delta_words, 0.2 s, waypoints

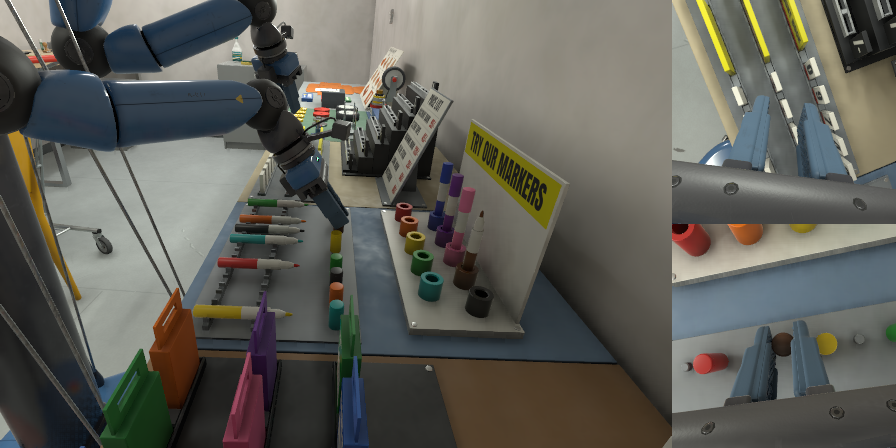R 20 296 591, 57 82 0, 0 0 -100, 18. L -104 173 924, 22 90 38, 86 0 -50, 27. Base. Camera 346, 2 47 88, 100 -5 0

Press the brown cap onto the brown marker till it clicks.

R right 25 up 31 near 19 cw 1 close 18 L up 1 B500500500
